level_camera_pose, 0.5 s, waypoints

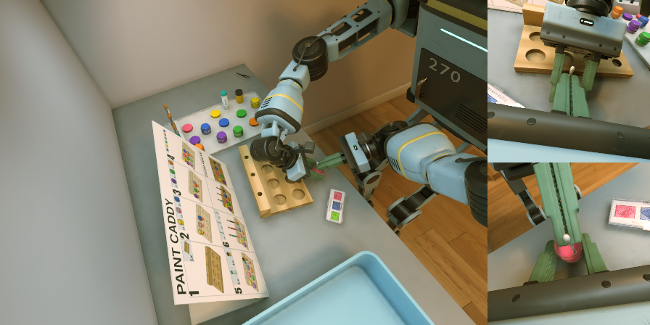R 177 663 442, 76 65 6, 7 1 -100, 35. L 180 625 436, -89 44 -8, -9 0 100, 1. Base. Camera 683, -7 80 59, 100 8 0
R544666361576565506507501400035 L545656359411544492491500600001 B500500500

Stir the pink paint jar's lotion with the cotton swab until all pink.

R544666361576565506507500400031 L548656359411545493492500600000
